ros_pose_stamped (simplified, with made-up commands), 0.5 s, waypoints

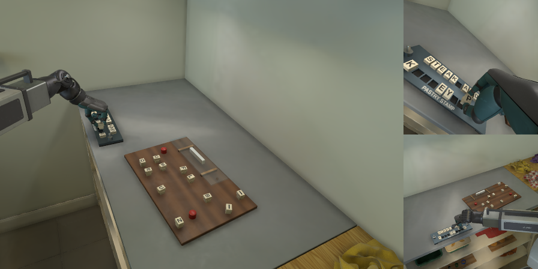R 617 297 53, 1 -1 -100, 96 -28 1, 0, tips 15 35 121, 16 67 123, 7 32 69, -8 28 65, -17 31 56. Base. Camera 216 -673 654, 60 59 -54, 72 -69 6
pose: {position: {x: 0.6170, y: 0.2972, z: 0.0529}, orientation: {x: 0.799, y: 0.602, z: 0.000, w: 0.007}}
gripper: {position: 0.0002}
thumb: {thumb_x: 0.0151, thumb_y: 0.0346, thumb_z: 0.1214}
index: {index_x: 0.0158, index_y: 0.0674, index_z: 0.1227}
middle: {middle_x: 0.0070, middle_y: 0.0323, middle_z: 0.0694}
ring: {ring_x: -0.0080, ring_y: 0.0284, ring_z: 0.0646}
little: {little_x: -0.0168, little_y: 0.0307, little_z: 0.0561}
base: {forward: 0.0000, left: 0.0000, turn_left: 0.000}

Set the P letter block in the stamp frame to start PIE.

pose: {position: {x: 0.6129, y: 0.2980, z: 0.0418}, orientation: {x: 0.802, y: 0.597, z: 0.009, w: 0.020}}
gripper: {position: 0.0000}
thumb: {thumb_x: 0.0169, thumb_y: 0.0484, thumb_z: 0.1164}
index: {index_x: 0.0175, index_y: 0.0535, index_z: 0.1197}
middle: {middle_x: 0.0069, middle_y: 0.0319, middle_z: 0.0701}
ring: {ring_x: -0.0081, ring_y: 0.0285, ring_z: 0.0631}
little: {little_x: -0.0160, little_y: 0.0307, little_z: 0.0574}
